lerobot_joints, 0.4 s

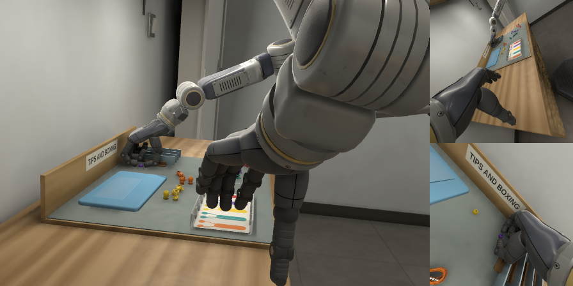R joints 42 85 -113 64 87 -27 12, 654 -253 7, 4 2 -100, 96 27 5, 7, tips 17 31 106, 18 63 107, 6 43 74, -10 40 66, -22 39 60. L joints 16 107 113 90 -96 -115 -165, 349 393 146, 8 -18 -98, -40 89 -20, 96, tips 15 12 123, 21 -106 124, 4 -106 125, -13 -107 122, -28 -104 102. Torso joints 510. Base. Camera 358 780 313, 10 -97 -21, -99 -11 8
{"right_j1.pos": 42.0, "right_j2.pos": 84.7, "right_j3.pos": -113.4, "right_j4.pos": 64.2, "right_j5.pos": 87.3, "right_j6.pos": -27.2, "right_j7.pos": 12.4, "right_grip.pos": 7, "right_thumb_x.pos": 17.2, "right_thumb_y.pos": 31.3, "right_thumb_z.pos": 106.3, "right_index_x.pos": 18.0, "right_index_y.pos": 63.1, "right_index_z.pos": 107.4, "right_middle_x.pos": 6.1, "right_middle_y.pos": 43.1, "right_middle_z.pos": 74.3, "right_ring_x.pos": -10.3, "right_ring_y.pos": 40.1, "right_ring_z.pos": 65.9, "right_little_x.pos": -21.7, "right_little_y.pos": 39.4, "right_little_z.pos": 59.6, "left_j1.pos": 15.6, "left_j2.pos": 107.0, "left_j3.pos": 113.1, "left_j4.pos": 90.5, "left_j5.pos": -95.6, "left_j6.pos": -114.9, "left_j7.pos": -164.6, "left_grip.pos": 100, "left_thumb_x.pos": 15.1, "left_thumb_y.pos": 12.0, "left_thumb_z.pos": 123.1, "left_index_x.pos": 21.1, "left_index_y.pos": -105.7, "left_index_z.pos": 124.2, "left_middle_x.pos": 4.0, "left_middle_y.pos": -106.2, "left_middle_z.pos": 125.3, "left_ring_x.pos": -12.5, "left_ring_y.pos": -106.9, "left_ring_z.pos": 121.5, "left_little_x.pos": -28.1, "left_little_y.pos": -104.4, "left_little_z.pos": 102.2, "t1.pos": 509.8, "forward.pos": 0.0, "left.pos": 0.0, "turn_left.pos": 0.0}

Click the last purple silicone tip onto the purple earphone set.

{"right_j1.pos": 42.0, "right_j2.pos": 84.7, "right_j3.pos": -113.4, "right_j4.pos": 64.1, "right_j5.pos": 87.3, "right_j6.pos": -27.1, "right_j7.pos": 12.4, "right_grip.pos": 0, "right_thumb_x.pos": 17.2, "right_thumb_y.pos": 36.3, "right_thumb_z.pos": 106.3, "right_index_x.pos": 18.0, "right_index_y.pos": 59.1, "right_index_z.pos": 107.4, "right_middle_x.pos": 6.0, "right_middle_y.pos": 43.1, "right_middle_z.pos": 74.4, "right_ring_x.pos": -10.3, "right_ring_y.pos": 40.0, "right_ring_z.pos": 65.9, "right_little_x.pos": -21.4, "right_little_y.pos": 39.4, "right_little_z.pos": 59.2, "left_j1.pos": 15.6, "left_j2.pos": 107.0, "left_j3.pos": 113.1, "left_j4.pos": 90.5, "left_j5.pos": -95.6, "left_j6.pos": -114.9, "left_j7.pos": -164.6, "left_grip.pos": 100, "left_thumb_x.pos": 15.1, "left_thumb_y.pos": 12.0, "left_thumb_z.pos": 123.1, "left_index_x.pos": 21.1, "left_index_y.pos": -105.7, "left_index_z.pos": 124.2, "left_middle_x.pos": 4.0, "left_middle_y.pos": -106.2, "left_middle_z.pos": 125.3, "left_ring_x.pos": -12.5, "left_ring_y.pos": -106.9, "left_ring_z.pos": 121.5, "left_little_x.pos": -28.1, "left_little_y.pos": -104.4, "left_little_z.pos": 102.2, "t1.pos": 509.8, "forward.pos": 0.0, "left.pos": 0.0, "turn_left.pos": 0.0}
